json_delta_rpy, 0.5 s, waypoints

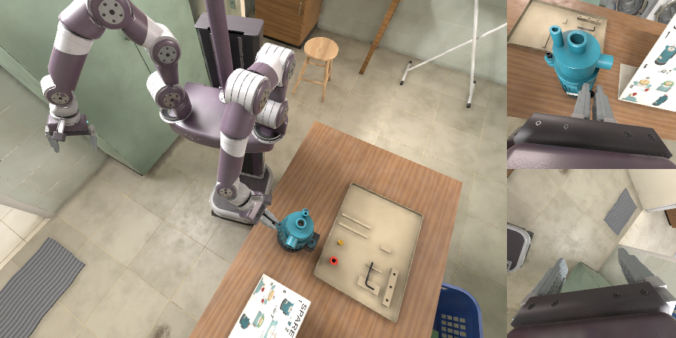R 323 -432 353, 32 -29 -90, 54 -73 42, 94. L 380 280 223, 18 68 -71, 97 -24 1, 11. Base. Camera 567 287 1004, -42 -14 -89, -26 97 -3

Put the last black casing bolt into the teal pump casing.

{"right": {"position": {"x": -0.1, "y": 0.3, "z": 0.3}, "rotation": {"roll": 0.2, "pitch": -0.1, "yaw": -0.2}}, "left": {"position": {"x": -9.9, "y": 22.8, "z": -7.1}, "rotation": {"roll": 0.6, "pitch": -0.1, "yaw": -0.3}, "grip": 0.00}, "base": {"forward": -0.1, "left": 0.0, "turn_left": 0.0}}
